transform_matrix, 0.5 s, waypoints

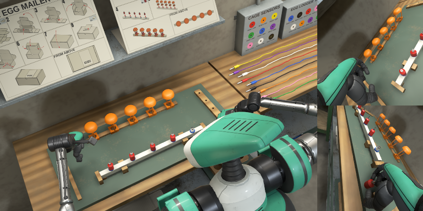R 439 -202 26, 0 1 -100, 65 76 0, 17, tips 17 25 106, 17 70 108, 7 43 74, -10 40 66, -21 40 59. L 534 389 181, 0 1 -100, -90 44 0, 17, tips 17 -25 106, 17 -70 108, 6 -44 74, -10 -40 66, -21 -39 59. Base. Camera -423 447 1306, 65 -27 -71, -46 -88 -9
right matrix: -0.758 0.653 -0.003 0.439 0.653 0.758 0.007 -0.202 0.007 0.003 -1.000 0.026; gripper: 0.017; thumb: 0.017 0.025 0.106; index: 0.017 0.070 0.108; middle: 0.007 0.043 0.074; ring: -0.010 0.040 0.066; little: -0.021 0.040 0.059
left matrix: -0.438 -0.899 -0.002 0.534 -0.899 0.438 0.006 0.389 -0.005 0.005 -1.000 0.181; gripper: 0.017; thumb: 0.017 -0.025 0.106; index: 0.017 -0.070 0.108; middle: 0.006 -0.044 0.074; ring: -0.010 -0.040 0.066; little: -0.021 -0.039 0.059
base: 0.000 0.000 0.000

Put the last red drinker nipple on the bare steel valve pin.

right matrix: -0.757 0.653 -0.001 0.439 0.653 0.757 0.007 -0.202 0.005 0.004 -1.000 0.025; gripper: 0.010; thumb: 0.018 0.029 0.106; index: 0.018 0.064 0.108
left ring: -0.010 -0.041 0.065
